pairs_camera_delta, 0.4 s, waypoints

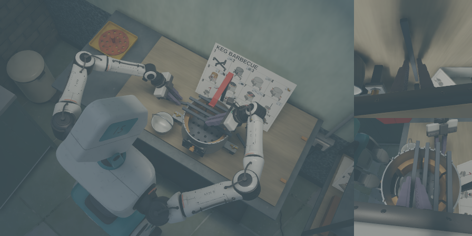R 144 15 1556, -60 15 78, 50 -69 52, 12. L 9 -89 1826, 52 48 71, 29 -88 38, 22. Base. Camera 1683, 3 -39 -92

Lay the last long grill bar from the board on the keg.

R: position x=+0 y=+2 z=+2 rotation rx=+9.0 ry=+5.5 rz=-2.0 grip=-12 | L: position x=+0 y=+1 z=+0 rotation rx=+0.1 ry=+0.0 rz=-0.1 grip=-22
